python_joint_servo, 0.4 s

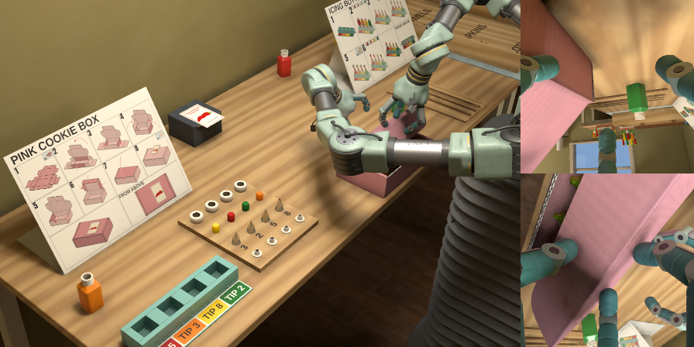R joints 120 2 -107 109 -104 83 -101, 420 66 162, 25 0 -97, 97 0 25, 51, tips 0 -36 147, 27 17 146, -27 17 146. L joints 78 29 -73 76 -96 89 29, 565 44 93, -11 -64 -76, 96 13 -25, 88, tips 0 52 147, 45 -26 147, -45 -26 146. Torso joints 307. Base. Camera -294 1496 1123, 52 -62 -59, -77 -64 1
right.servo_j([2.095, 0.027, -1.861, 1.897, -1.819, 1.454, -1.757])
right.gripper.move(0.051)
right.move_thumb(0.000, -0.036, 0.147)
right.move_index(0.027, 0.017, 0.146)
right.move_middle(-0.027, 0.017, 0.146)
left.servo_j([1.354, 0.500, -1.277, 1.322, -1.682, 1.550, 0.506])
left.gripper.move(0.088)
left.move_thumb(0.000, 0.052, 0.147)
left.move_index(0.045, -0.026, 0.147)
left.move_middle(-0.045, -0.026, 0.146)
torso.move(0.307)
base.move(0.000, 0.000, 0.000)

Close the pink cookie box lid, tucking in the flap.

right.servo_j([2.142, -0.124, -1.974, 2.168, -2.241, 1.478, -1.233])
right.gripper.move(0.032)
right.move_thumb(0.000, -0.029, 0.145)
right.move_index(0.022, 0.013, 0.145)
right.move_middle(-0.024, 0.014, 0.145)
left.servo_j([1.353, 0.498, -1.278, 1.318, -1.681, 1.551, 0.503])
left.gripper.move(0.089)
left.move_index(0.045, -0.027, 0.147)
left.move_middle(-0.045, -0.027, 0.147)
